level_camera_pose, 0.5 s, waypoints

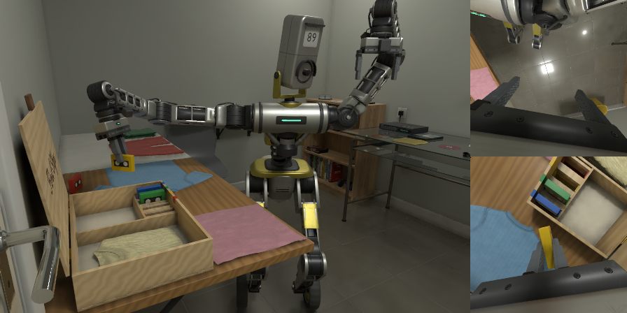R -354 267 931, 24 97 -5, -25 1 -97, 16. L 476 15 1071, 0 100 0, 100 0 -2, 110. Base. Camera 423, 0 27 96, 100 -1 0
R411567483524597495475501403016 L619504518500600500600500498110 B500500500

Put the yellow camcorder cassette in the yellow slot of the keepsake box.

R435568464524597509533501406013
